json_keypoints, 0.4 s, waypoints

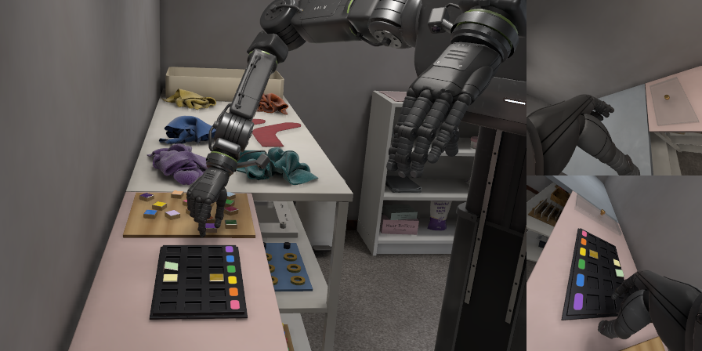R 348 -408 51, 1 0 -100, 94 33 1, 25, tips 12 14 105, 13 65 106, 6 37 62, -8 34 55, -18 33 50. L 465 122 360, 0 0 -100, -100 0 0, 81, tips 13 10 103, 18 -89 104, 3 -90 105, -11 -90 102, -24 -88 86. Base. Camera 967 425 519, -64 -70 -32, -75 66 5
{"right": {"points": [347.0, -408.2, 171.4, 326.7, -415.3, 51.2, 368.8, -400.6, 51.5], "thumb": [12.4, 13.6, 104.7], "index": [12.6, 65.0, 105.7], "middle": [5.6, 36.5, 61.9], "ring": [-8.0, 34.0, 55.0], "little": [-17.6, 32.6, 49.8]}, "left": {"points": [465.5, 121.6, 479.9, 414.8, 121.6, 360.0, 515.4, 121.8, 359.7], "thumb": [12.6, 10.3, 103.3], "index": [17.7, -89.1, 104.2], "middle": [3.3, -89.5, 105.2], "ring": [-10.5, -90.1, 102.1], "little": [-23.6, -87.9, 85.7]}, "base": [0.0, 0.0, 0.000]}

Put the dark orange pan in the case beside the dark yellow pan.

{"right": {"points": [283.7, -508.2, 165.4, 261.9, -505.2, 45.3, 305.9, -511.6, 45.4], "thumb": [12.5, 13.3, 104.7], "middle": [5.6, 36.5, 61.3], "little": [-17.8, 32.4, 49.7]}, "left": {"points": [464.9, 121.4, 480.2, 414.2, 121.5, 360.3, 514.8, 121.7, 360.1]}, "base": [-0.2, 0.0, 0.000]}
